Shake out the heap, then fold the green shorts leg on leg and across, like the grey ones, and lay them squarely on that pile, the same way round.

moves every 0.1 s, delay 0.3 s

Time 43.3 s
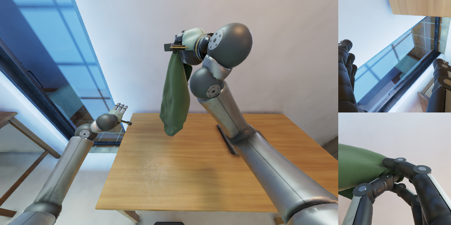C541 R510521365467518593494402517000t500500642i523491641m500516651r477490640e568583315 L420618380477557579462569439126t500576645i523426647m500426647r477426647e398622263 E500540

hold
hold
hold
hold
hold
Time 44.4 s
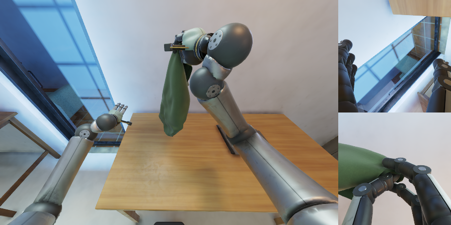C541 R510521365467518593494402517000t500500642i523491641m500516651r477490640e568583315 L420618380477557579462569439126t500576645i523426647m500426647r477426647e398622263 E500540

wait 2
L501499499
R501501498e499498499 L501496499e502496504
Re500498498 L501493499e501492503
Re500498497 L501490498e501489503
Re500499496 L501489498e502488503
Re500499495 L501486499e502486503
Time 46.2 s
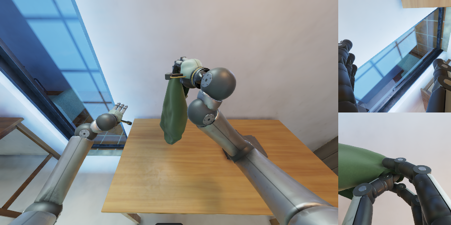C541 R510541365467517593494402516000t500500642i523491641m500516651r477490640e571600307 L420617380477557579462569439126t500576645i523426647m500426647r477426647e398624263 E500540

Re483503485 L501482498e501481502
Re480504485 L501485498e501484502
Re479504485 L500487499e502486503
R500500498e478504486 L501488499e503488503
Re480503487 L501490499e503491503
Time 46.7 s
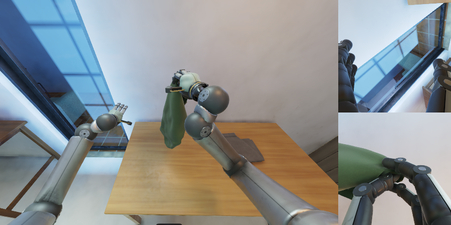C541 R510552365467517593494402516000t500500642i523491641m500516651r477490640e567612299 L420617379477557579462569439126t500576645i523426647m500426647r477426647e398623263 E500540

Re482503490 L501493499e503494503
L501496499e502496503
Le502499503
hold
hold
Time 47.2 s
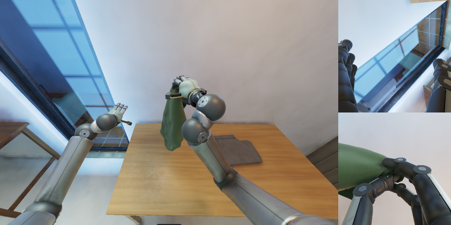C541 R510557365467517593495402516000t500500642i523491641m500516651r477490640e558620291 L420617380477557579462569439126t500576645i523426647m500426647r477426647e398623263 E500540

hold
hold
hold
hold
hold
hold
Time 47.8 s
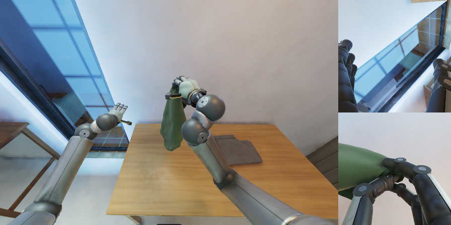C541 R510557365467517593495402516000t500500642i523491641m500516651r477490640e557620290 L420617380477557579462569439126t500576645i523426647m500426647r477426647e398622263 E500540

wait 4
R503500499499503505500
R506501501497506510500e542478521
R509502503495508512500e554469524
R510502503495508513500e549464522
R508501502496507513500e539465517
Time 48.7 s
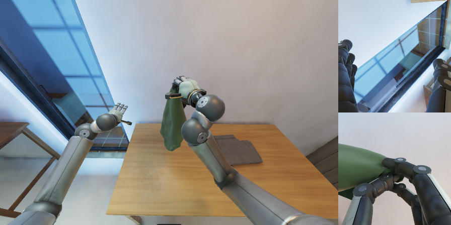C541 R510557365467517593496402517000t500500642i523491641m500516651r477490640e560619292 L420617380477557579462569439126t500576645i523426647m500426647r477426647e398622263 E500540

R505502501495507512500e531468513
R505501501495507512500e523472509
R505501501495507513500e515478507
R506502501495507513500e510480507
R506503502495507513500e507481508
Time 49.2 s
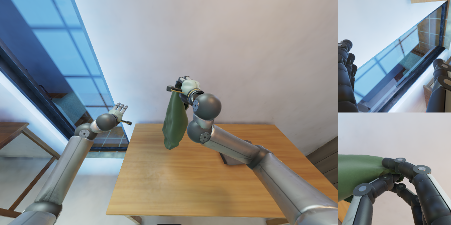C541 R514559368478520595522406525000t500500642i523490640m500516651r477490640e587599302 L420617380477557579462569439126t500576645i523426647m500426647r477426647e398622263 E500540

R506502502496508513500e504483505
R506502502495508512500e502486505
R507502502495508512500t500518488e499487505
R506503502495507513500e497489506
R506503502496507513500e496492504
